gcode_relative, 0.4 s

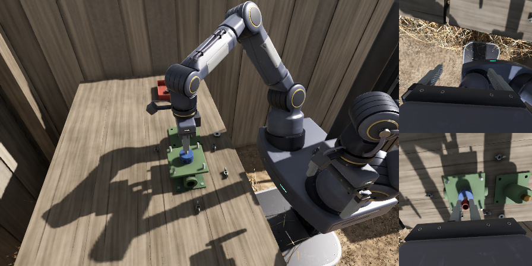R 498 -69 133, 0 0 -100, -9 -100 0, 17. L 220 220 173, 0 0 -100, 0 -100 0, 110. Base. Camera 607 440 641, -22 -72 -66, -96 29 0

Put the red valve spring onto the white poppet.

T1 G91 G1 X-0.1 Y-0.3 Z-9.2 A0.0 B0.0 C0.0 S7.4
